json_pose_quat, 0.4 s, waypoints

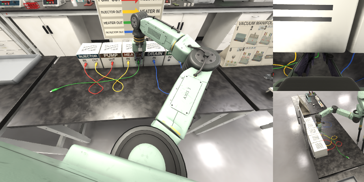R 782 137 856, 1 0 -100, 31 -95 0, 21. Base. Head 14 53. Camera 228 18 1252, 59 14 -79, 24 -97 0
{"arm": {"position": [0.782, 0.137, 0.856], "rotation": [0.000, -0.987, -0.158, -0.004], "gripper": 0.021}, "base": [0.000, 0.000, 0.000], "head": [0.240, 0.919]}

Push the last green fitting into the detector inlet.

{"arm": {"position": [0.735, 0.168, 0.894], "rotation": [0.020, -0.956, -0.278, -0.091], "gripper": 0.032}, "base": [-0.001, 0.000, 0.000], "head": [0.240, 0.902]}
